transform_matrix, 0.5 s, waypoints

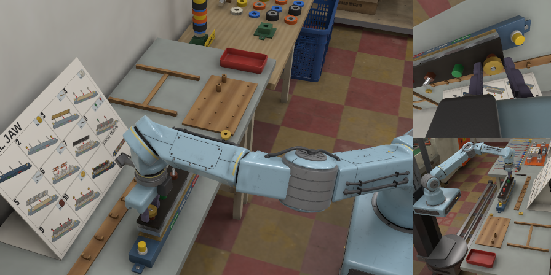R 615 283 110, 0 0 -100, 12 99 0, 34. Base. Camera 238 988 1003, 25 -71 -66, -94 -33 0
matrix: -0.993 0.121 -0.001 0.615 0.121 0.993 0.002 0.283 0.001 0.002 -1.000 0.110; gripper: 0.034
base: 0.000 0.000 0.000

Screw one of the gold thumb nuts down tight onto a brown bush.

matrix: -0.546 -0.838 -0.001 0.632 -0.838 0.546 -0.001 0.289 0.002 0.001 -1.000 0.110
